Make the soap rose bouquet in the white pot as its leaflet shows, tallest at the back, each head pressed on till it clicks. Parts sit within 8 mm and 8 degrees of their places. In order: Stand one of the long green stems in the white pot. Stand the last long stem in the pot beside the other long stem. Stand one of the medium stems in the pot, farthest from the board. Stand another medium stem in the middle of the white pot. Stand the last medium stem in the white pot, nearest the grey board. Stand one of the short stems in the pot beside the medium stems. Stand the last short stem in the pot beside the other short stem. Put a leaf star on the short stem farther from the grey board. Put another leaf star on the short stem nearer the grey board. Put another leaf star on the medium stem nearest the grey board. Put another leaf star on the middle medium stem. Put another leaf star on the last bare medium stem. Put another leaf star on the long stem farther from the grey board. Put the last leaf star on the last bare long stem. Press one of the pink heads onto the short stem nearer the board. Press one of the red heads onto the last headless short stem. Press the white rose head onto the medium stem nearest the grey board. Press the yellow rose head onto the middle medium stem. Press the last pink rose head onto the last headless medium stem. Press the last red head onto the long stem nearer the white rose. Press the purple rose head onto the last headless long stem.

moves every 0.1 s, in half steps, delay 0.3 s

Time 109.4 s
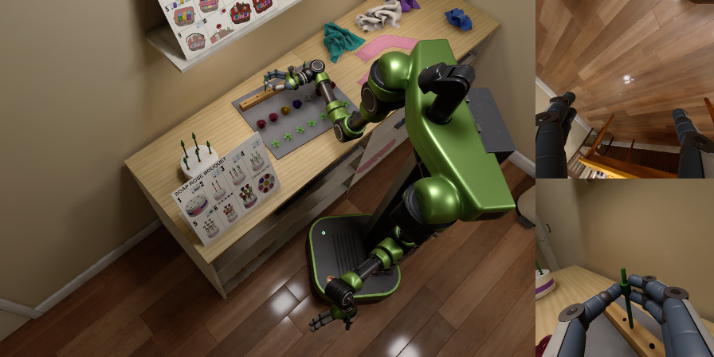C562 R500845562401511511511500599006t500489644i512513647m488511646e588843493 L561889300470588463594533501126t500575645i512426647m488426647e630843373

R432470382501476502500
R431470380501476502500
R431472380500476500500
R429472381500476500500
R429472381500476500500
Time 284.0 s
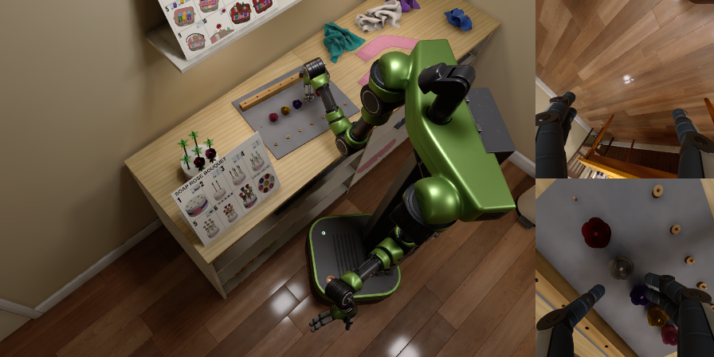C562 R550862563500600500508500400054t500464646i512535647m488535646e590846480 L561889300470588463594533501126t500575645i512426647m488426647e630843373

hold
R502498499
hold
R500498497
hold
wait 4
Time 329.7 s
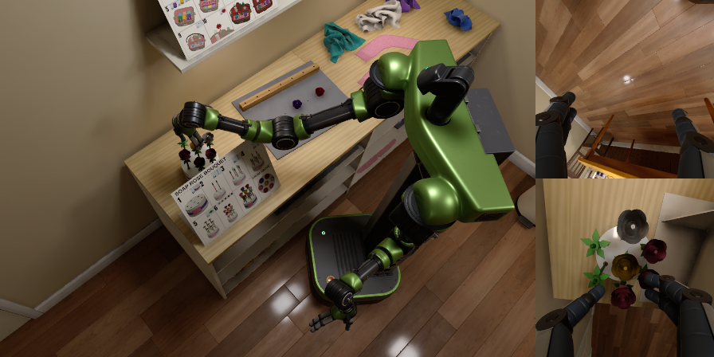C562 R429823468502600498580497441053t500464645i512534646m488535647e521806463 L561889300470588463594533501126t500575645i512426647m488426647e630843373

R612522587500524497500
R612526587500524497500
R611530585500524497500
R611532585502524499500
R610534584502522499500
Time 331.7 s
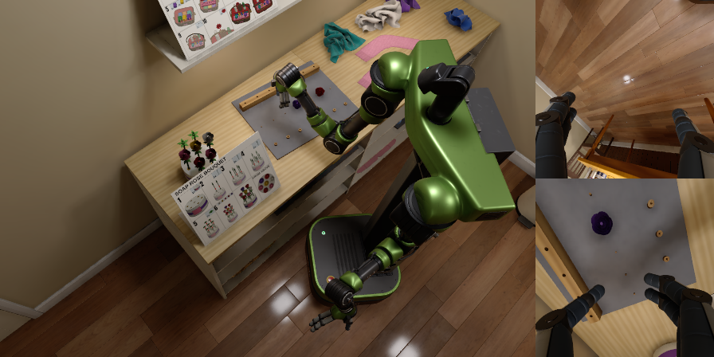C562 R521848541500600499525499403053t500464645i512534646m488535647e580844481 L561889300470588463594533501126t500575645i512426647m488426647e630843373

R610534581503522500500
R609536579503522500500
R605534580502522499500
R598532575502522499500
R583526561502520499500
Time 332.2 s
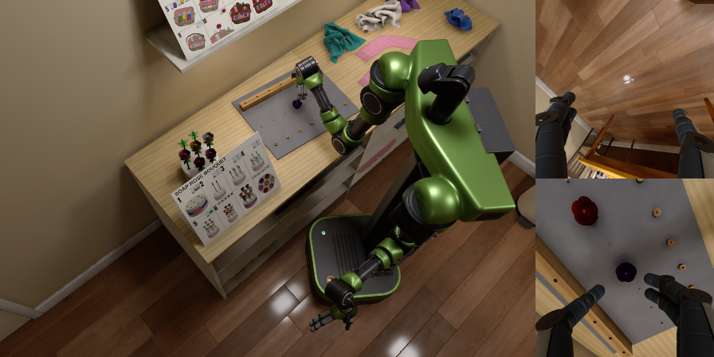C562 R544855559500600499509499400053t500464645i512534646m488535647e588845482 L561889300470588463594533501126t500575645i512426647m488426647e630843373

R563520546503518500500
R541512530503514500500
R525506517502512499500
R513502508
hold
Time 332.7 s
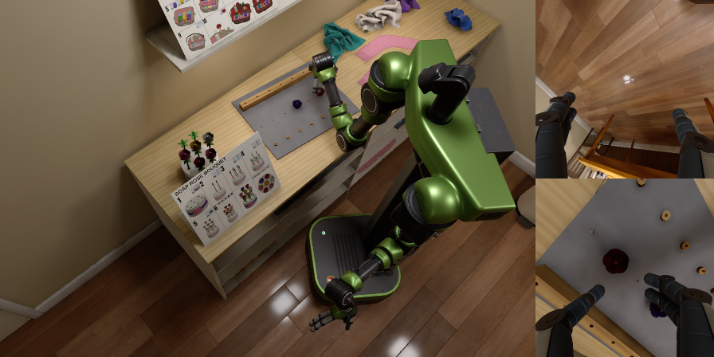C562 R562862572500600499494499400053t500464645i512534646m488535647e591845484 L561889300470588463594533501126t500575645i512426647m488426647e630843373

hold
hold
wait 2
R500498497
hold
R499498496
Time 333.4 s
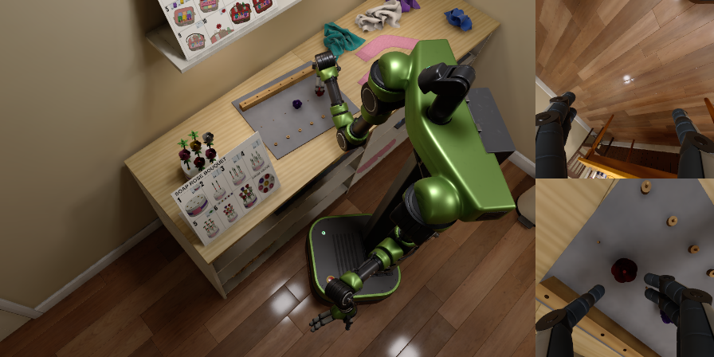C562 R565862574500600500490500401053t500464645i512534646m488535647e591845485 L561889300470588463594533501126t500575645i512426647m488426647e630843373

hold
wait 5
R509510499
R516524498
R519538499
R516546498
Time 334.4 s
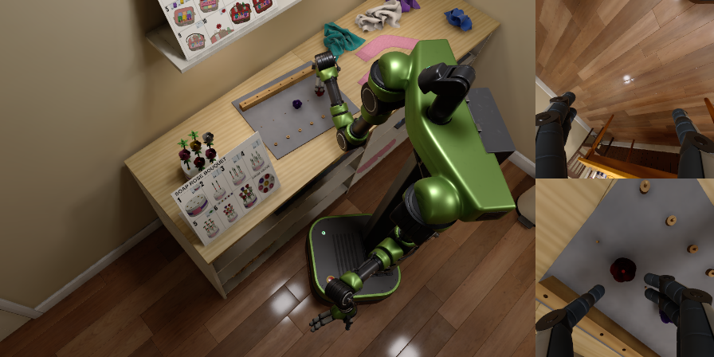C562 R564862574500600500490500401053t500464645i512534646m488535647e591845485 L561889300470588463594533501126t500575645i512426647m488426647e630843373

R510546497
R506542498501500502500
R502528499
hold
hold
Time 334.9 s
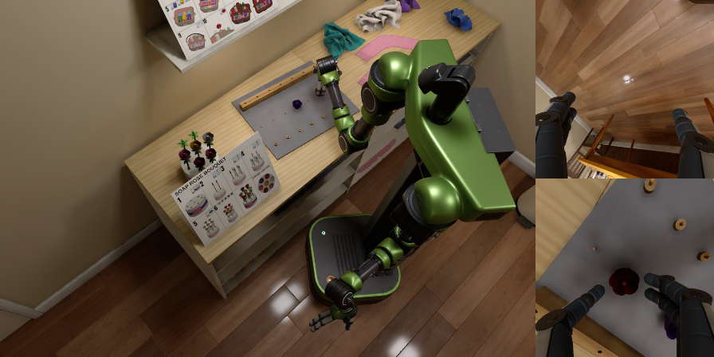C562 R567871574500600500490500401053t500464645i512534646m488535647e593846480 L561889300470588463594533501126t500575645i512426647m488426647e630843373

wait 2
Rt500505501i500496501m500495500
Rt500505501
Rt500505500i500495500m500495500
Rt500506500i500495500m500495500
Rt500506500i500495500m500494500
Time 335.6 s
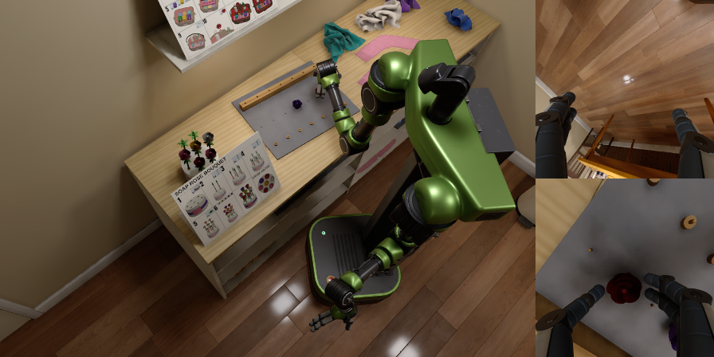C562 R567874574500600500490500401052t500465645i512534646m488534647e594846479 L561889300470588463594533501126t500575645i512426647m488426647e630843373

Rt500506500i500495500
Rt500500499i500498500m500499500
Rt500505498i500497499m500497499
Rt500509497i500495498m500494498
Rt500512497i500493498m500491498
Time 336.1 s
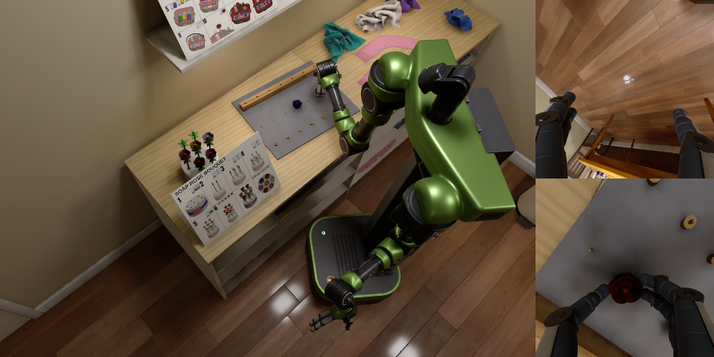C562 R567874574500600500490500401039t500472646i512527647m488528647e594846479 L561889300470588463594533501126t500575645i512426647m488426647e630843373

hold
Ri500492499
hold
Ri500492498m500491498
hold
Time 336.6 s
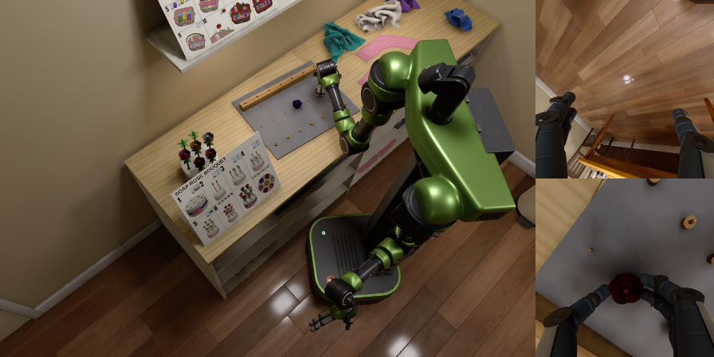C562 R567874574500600500490500401037t500473645i512527646m488527647e594846479 L561889300470588463594533501126t500575645i512426647m488426647e630843373

hold
R502488499
R502476499
R502468499
R500466497
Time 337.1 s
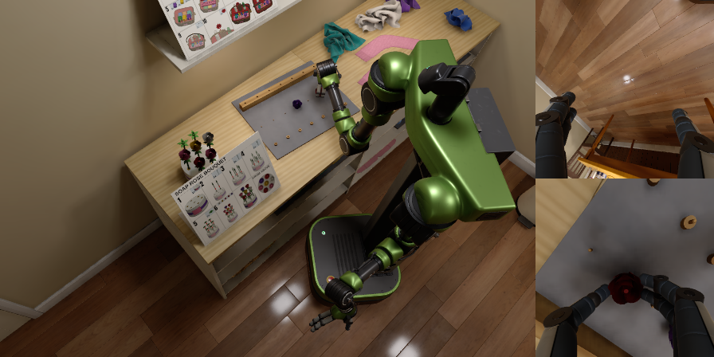C562 R567874574500600500490500401037t500473645i512527646m488527647e594846479 L561889300470588463594533501126t500575645i512426647m488426647e630843373

R493466493500498500500
R479466485500494500500
R456464470499490498500
R434462454499486498500
R414460439497484500500
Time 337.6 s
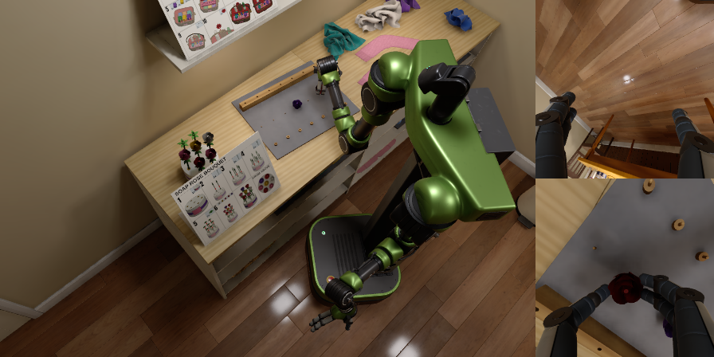C562 R566867573500600500491500400037t500473645i512527646m488527647e593846481 L561889300470588463594533501126t500575645i512426647m488426647e630843373

R402458430498484501500
R396456427498484501500
R394456426498484501500
R394458426498484501500
R394458426498484501500
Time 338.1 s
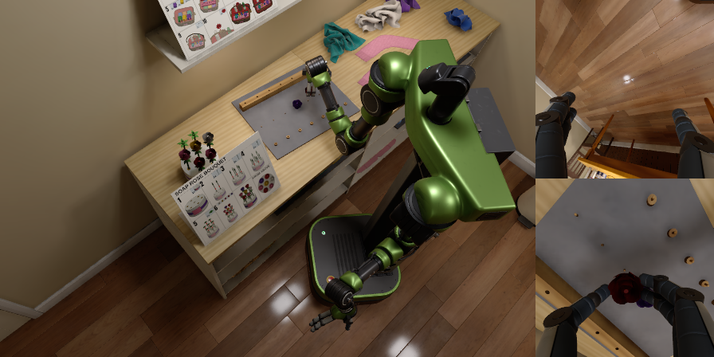C562 R548858561501600500502500400037t500473645i512527646m488527647e589846481 L561889300470588463594533501126t500575645i512426647m488426647e630843373

R394456426498484501500
R394456426498484501500
R394456426498484501500
R394458426497484500500
R396458427497484500500
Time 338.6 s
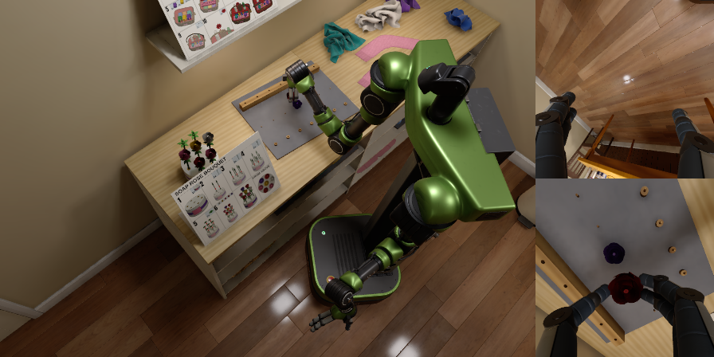C562 R527850547501600500513500401037t500473645i512527646m488527647e582844482 L561889300470588463594533501126t500575645i512426647m488426647e630843373

R394458426497484500500
R397456426498484501500
R396456425498484501500
R396456425498484501500
R394456426498484501500
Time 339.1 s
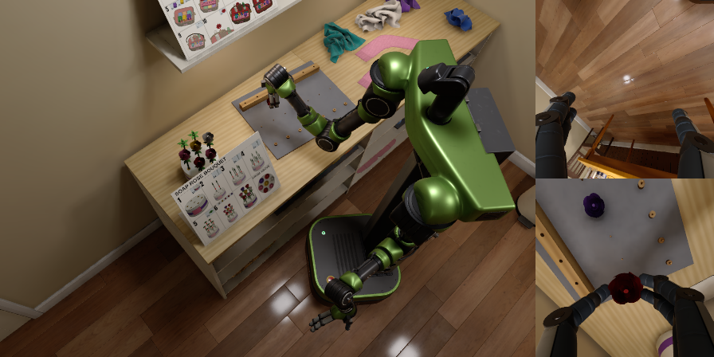C562 R502841529501600499526498403037t500473645i512527646m488527647e565839483 L561889300470588463594533501126t500575645i512426647m488426647e630843373

R394456426498484501500
R394456426498484501500
R396456427498484501500
R396456427498484501500
R397456426498484501500
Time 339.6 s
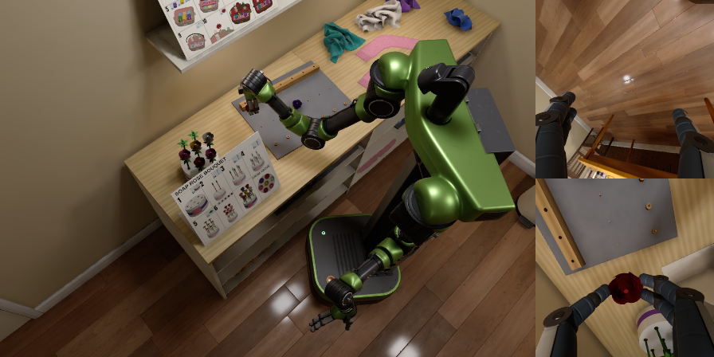C562 R479832514502600498537498407037t500473645i512527646m488527647e548831480 L561889300470588463594533501126t500575645i512426647m488426647e630843373

R396458425498484501500t500509498
R394460426500484503500
R392464425500484503500
R392470425500484503500
R392476425498484501500
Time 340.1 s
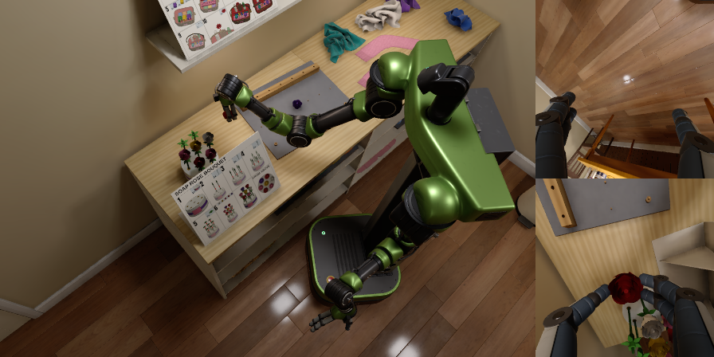C562 R458824499502600497546497412037t500473645i512527646m488527647e535821476 L561889300470588463594533501126t500575645i512426647m488426647e630843373

R394484429498484501500
R400492434498486501500
R420500447500488503500
R442506461500488503500
R465506476500490503500
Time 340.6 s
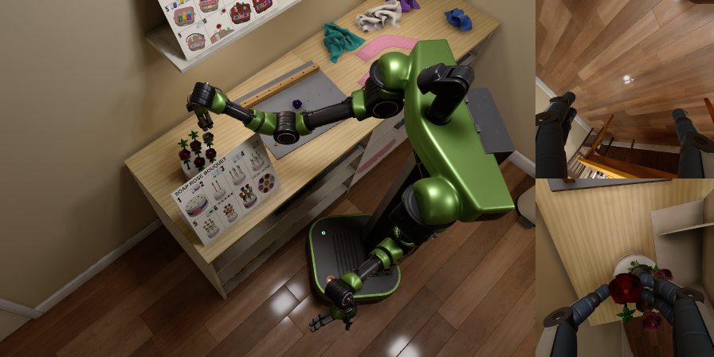C562 R435819484503600497557496418037t500473645i512527646m488527647e520805469 L561889300470588463594533501126t500575645i512426647m488426647e630843373

R481504487500492503500
R491502494
hold
hold
hold
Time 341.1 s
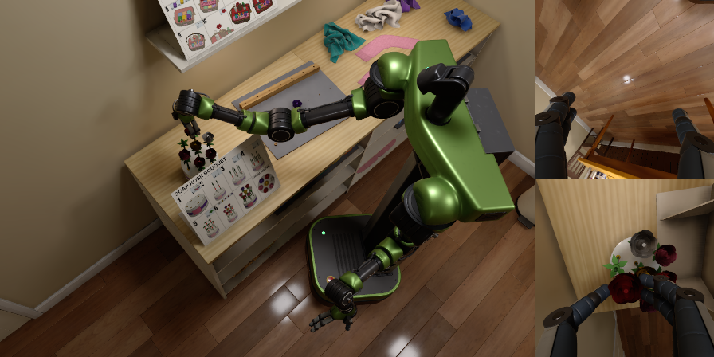C562 R424820477502600497563496422037t500473645i512527646m488527647e514795465 L561889300470588463594533501126t500575645i512426647m488426647e630843373

hold
hold
hold
R504498502
hold
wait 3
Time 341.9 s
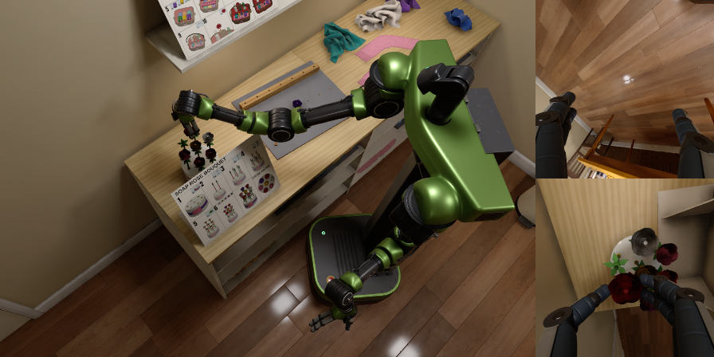C562 R423820477502600497563497422037t500473645i512527646m488527647e514795465 L561889300470588463594533501126t500575645i512426647m488426647e630843373

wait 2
R504498502t500515496i500488497m500486496
R505498506t500522492i500482494m500480493
R505498511t500523492
R507500513i500482494
R507500513
R505500514
R505498514
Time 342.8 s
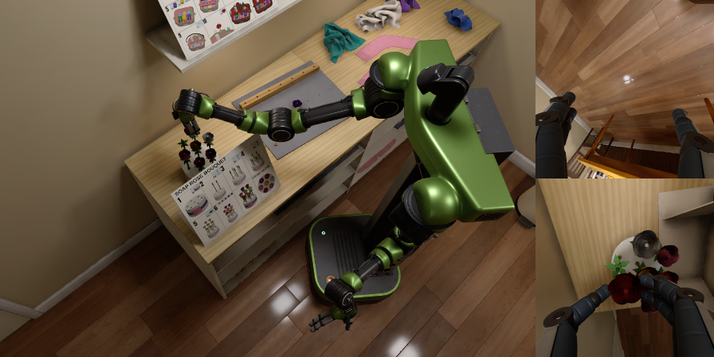C562 R424820478502600497563497422035t500474645i512526646m488526646e515795466 L561889300470588463594533501126t500575645i512426647m488426647e630843373

R505498514499500498500
R507500513
R505502511
R504506509
R504508505
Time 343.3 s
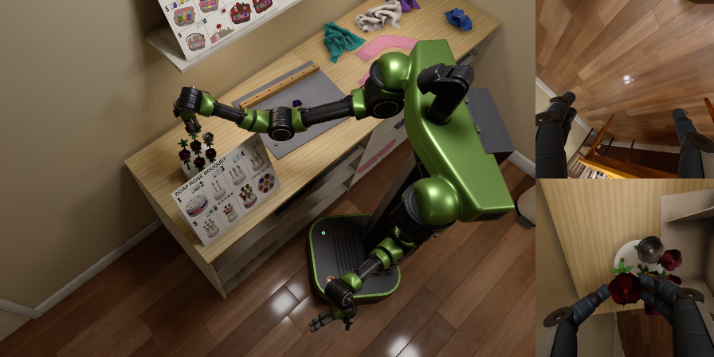C562 R425821481503600497563496422035t500474645i512526646m488526646e515796468 L561889300470588463594533501126t500575645i512426647m488426647e630843373

R504510502
R503510500
R503510500
R503510500
R503512500
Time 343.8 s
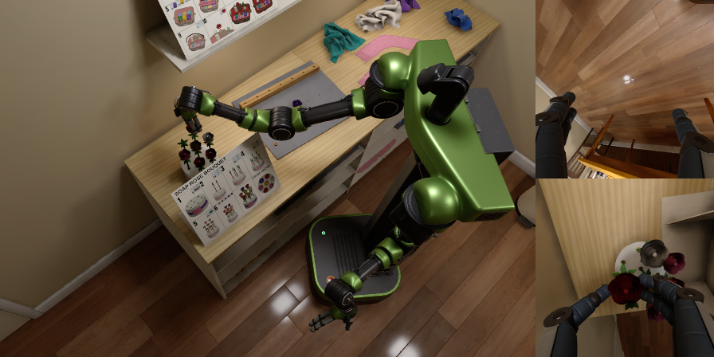C562 R425823482503600497563496422035t500474645i512526646m488526646e515797468 L561889300470588463594533501126t500575645i512426647m488426647e630843373

R503514500
R503516500
R503520500
hold
hold
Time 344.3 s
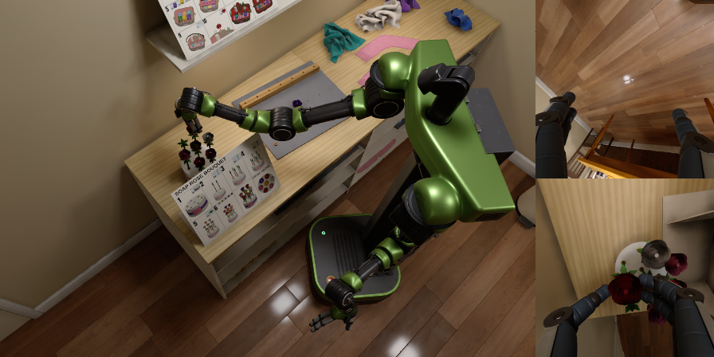C562 R425824482503600497563496422035t500474645i512526646m488526646e516797468 L562889300470588463594533501126t500575645i512426647m488426647e630843373

R503512500
hold
hold
R504504499t500511497i500491498m500490498
R504498499t500499500i500499500m500499500
Rt500498500i500501500m500501500
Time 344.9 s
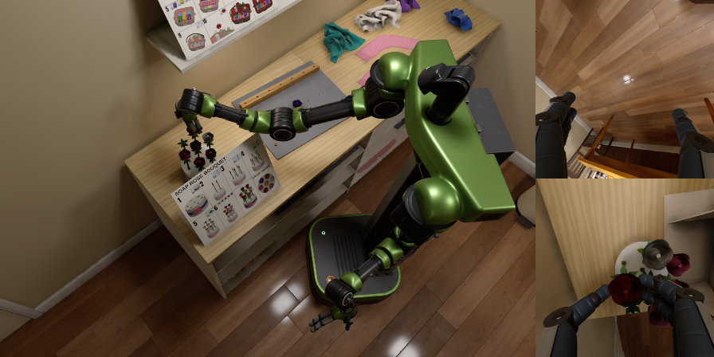C562 R425825483502600497563496423035t500474645i512526646m488526646e516798468 L561889300470588463594533501126t500575645i512426647m488426647e630843373

R503498500t500498500i500503500m500503500
Rt500497500i500504500m500504500
R503494500t500494500i500507500m500507500
R503478500t500494500
R506460501
R524454512501502502500
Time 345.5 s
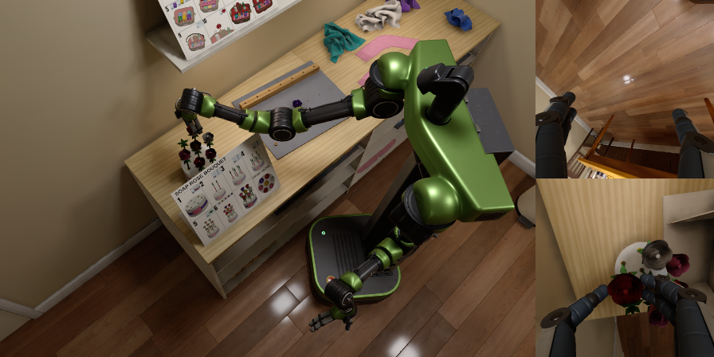C562 R425825483503600497563496422042t500470645i512529646m488529646e516798468 L561889300470588463594533501126t500575645i512426647m488426647e630843373

R548460525501504502500i500501501
R579482544500508500500
R599502559500510500500
R611522565502512499500
R614532568502512499500
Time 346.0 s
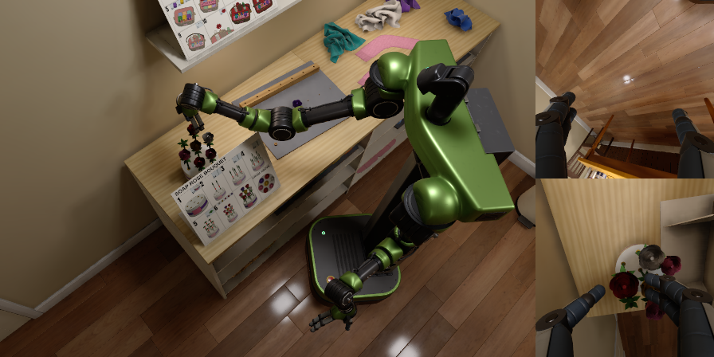C562 R428819484502600497562496422053t500464645i512535646m488535646e516799469 L561889300470588463594533501126t500575645i512426647m488426647e630843373

R614540568502512499500
R612542570502512499500
R612546570502512499500
R609548569502512499500
R609550569502512499500
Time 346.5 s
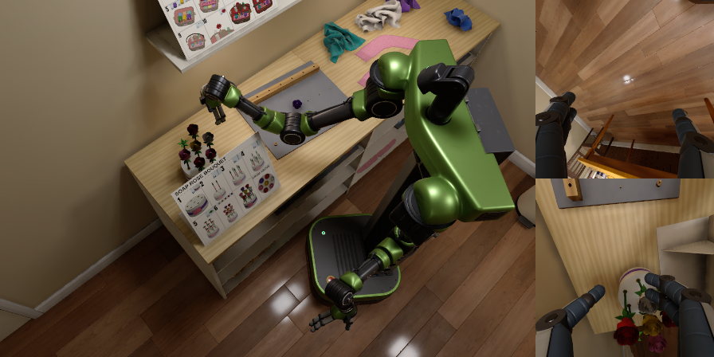C562 R450822498501600497556497417053t500464645i512535647m488535646e529816475 L561889300470588463594533501126t500575645i512426647m488426647e630843373

R609548569502512499500
R609548569502512499500
R608548568500512500500
R608548568500510500500
R608548568502510499500
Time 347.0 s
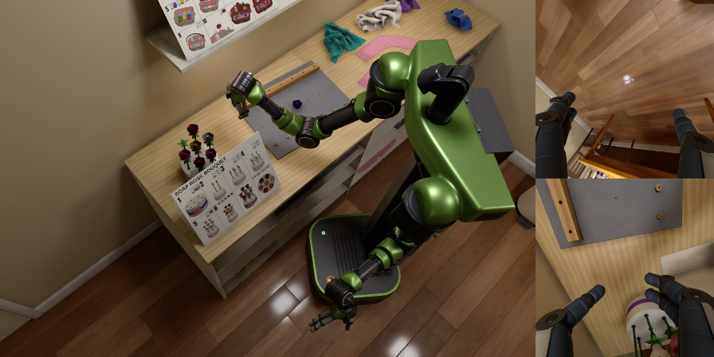C562 R475834514501600498547498412053t500464645i512535647m488535646e550832481 L561889300470588463594533501126t500575645i512426647m488426647e630843373

R608548568502512499500
R608548568502512499500
R608548568502512499500
R610548566502512499500
R610550566502512499500
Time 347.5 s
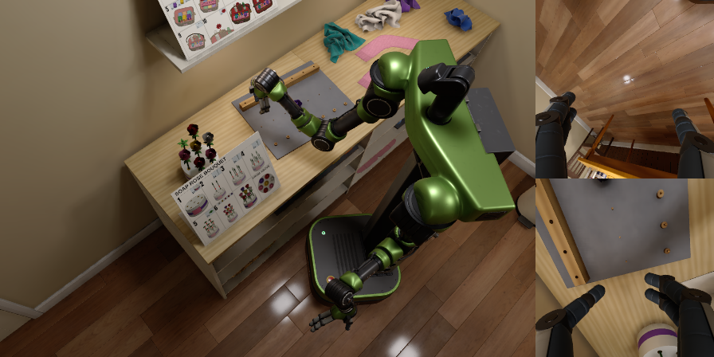C562 R498845529500600498540498408053t500464645i512535647m488535646e568841482 L561889300470588463594533501126t500575645i512426647m488426647e630843373

R608548568501512502500
R604546565503512500500
R596542561503510500500
R580534549502510499500
R560526535502508499500
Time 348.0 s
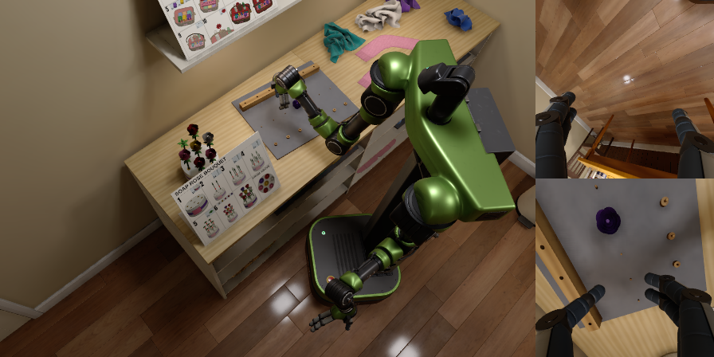C562 R521855544500600499532499405053t500464645i512535647m488535646e583845480 L561889300470588463594533501126t500575645i512426647m488426647e630843373

R539516523502508499500
R522510514
R512504506
hold
hold
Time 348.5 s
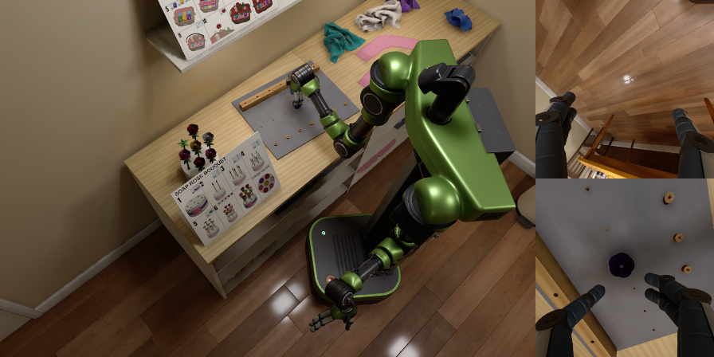C562 R535862553500600500525499403053t500464645i512535647m488535646e589846478 L561889300470588463594533501126t500575645i512426647m488426647e630843373

hold
hold
hold
R500498497
hold
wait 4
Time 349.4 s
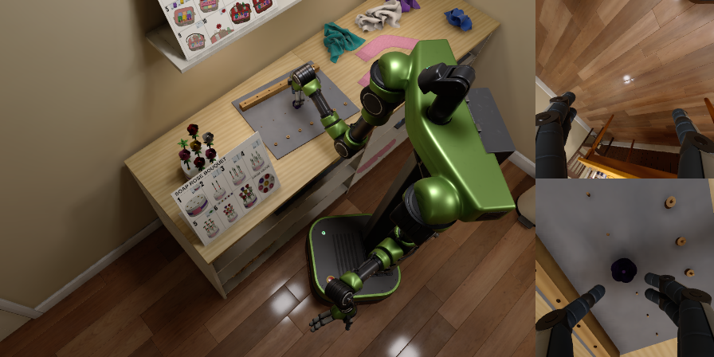C562 R536862553501600500525500403053t500464645i512535647m488535646e589846478 L561889300470588463594533501126t500575645i512426647m488426647e630843373

hold
R507512500
R514524502
R517540503500502503500
R515546504
R511546502
R506542501
R503528500
